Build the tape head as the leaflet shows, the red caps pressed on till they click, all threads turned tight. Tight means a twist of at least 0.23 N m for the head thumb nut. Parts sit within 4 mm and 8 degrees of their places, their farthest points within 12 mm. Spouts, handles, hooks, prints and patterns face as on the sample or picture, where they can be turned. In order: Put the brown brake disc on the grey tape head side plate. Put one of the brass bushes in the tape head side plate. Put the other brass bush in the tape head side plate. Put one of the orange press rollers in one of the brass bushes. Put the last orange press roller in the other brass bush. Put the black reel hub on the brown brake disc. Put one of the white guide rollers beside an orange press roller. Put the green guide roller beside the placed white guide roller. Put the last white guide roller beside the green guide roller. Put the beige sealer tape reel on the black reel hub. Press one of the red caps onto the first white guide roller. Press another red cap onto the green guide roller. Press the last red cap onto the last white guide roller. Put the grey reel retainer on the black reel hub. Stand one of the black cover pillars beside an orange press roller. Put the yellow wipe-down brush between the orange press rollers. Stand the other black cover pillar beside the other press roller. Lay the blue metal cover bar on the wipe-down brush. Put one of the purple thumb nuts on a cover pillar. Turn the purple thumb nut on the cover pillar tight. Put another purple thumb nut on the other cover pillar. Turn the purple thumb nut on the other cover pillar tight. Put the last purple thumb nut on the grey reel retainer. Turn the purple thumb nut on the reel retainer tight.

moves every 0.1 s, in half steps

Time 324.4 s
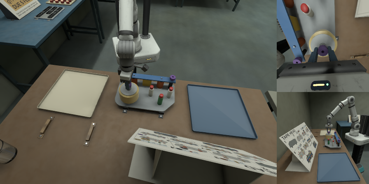C553 R487645368500600500472500404032e487530441

R500500502500612500500
R500500502500614500500
R500500502500614500500
R500500502500612500500
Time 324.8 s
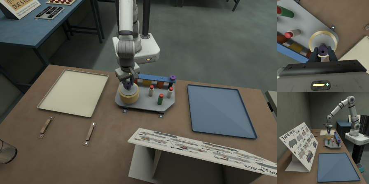C553 R487645368500600500410500456032e487530441

R500500502500612500500
R500500502500614500500
R500500502500614500500
R500500502500612500500
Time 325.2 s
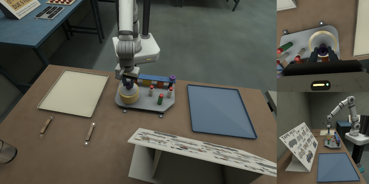C553 R487645368500600500407500536032e487531441

R500500502500612500500
R500500502500612500500
R500500502500614500500
R500500502500614500500
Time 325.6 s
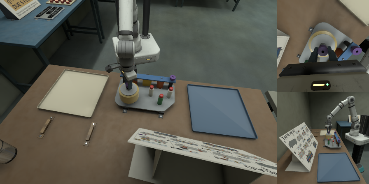C553 R487645368500600500463500593032e487530441

R500500502500612500500
R500500502500612500500
R500500502500606500500
R500500502500568500500
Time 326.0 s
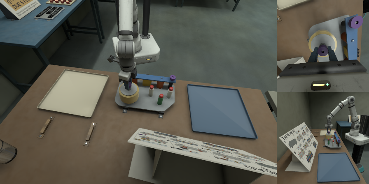C553 R487645368500600500541500591032e487530441

R500500502500528500500
hold
hold
R500500502500502500511
hold
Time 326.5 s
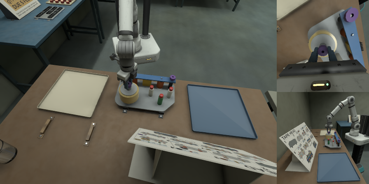C553 R487645368500600500551500586030e487530441

hold
R500498500
hold
hold
hold
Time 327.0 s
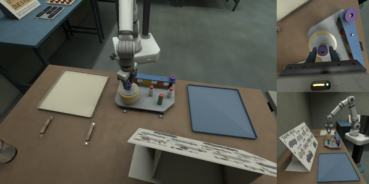C553 R487645368500600500551500586042e487530441

R500484500500500500528
R500464500
R500440500
R500422500
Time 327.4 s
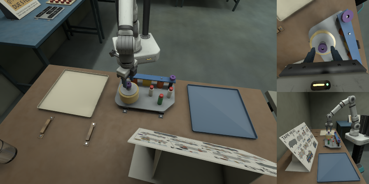C553 R487638368500600500551500586056e487529445

R500410500
R500408500
R500420500
R500436500
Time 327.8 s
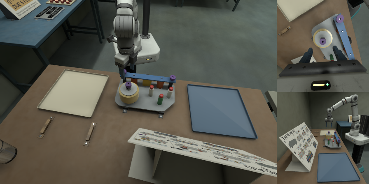C553 R487620368500600500551501586070e487526454

R500454500
R500470500
R500486500
hold
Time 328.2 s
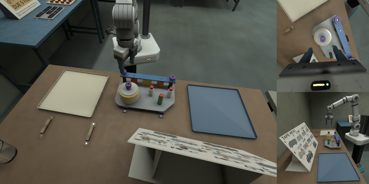C553 R487613368500600500551500586070e487526456

R500500500
hold
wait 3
R500502500
hold
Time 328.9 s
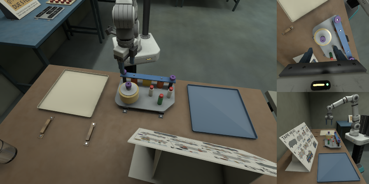C553 R487613368500600500551500586070e487526456

hold
hold
hold
hold
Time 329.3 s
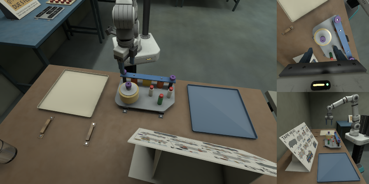C553 R487613368500600500551500586070e487526456

hold
hold
hold
hold
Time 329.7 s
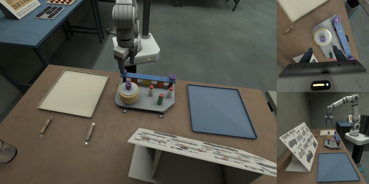C553 R487613368500600500551500586070e487526456

done
